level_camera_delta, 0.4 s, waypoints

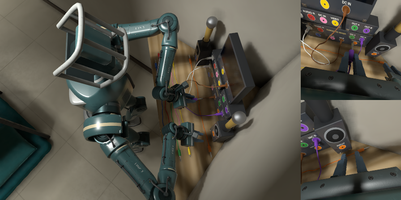R 198 1055 185, 76 65 -5, -6 0 -100, 23. L 157 972 363, 75 65 9, 12 0 -99, 13. Base. Camera 1981, -5 94 35, 100 5 0

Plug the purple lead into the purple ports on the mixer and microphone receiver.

R485511436500509499500 L541518454499501500487 B500500500
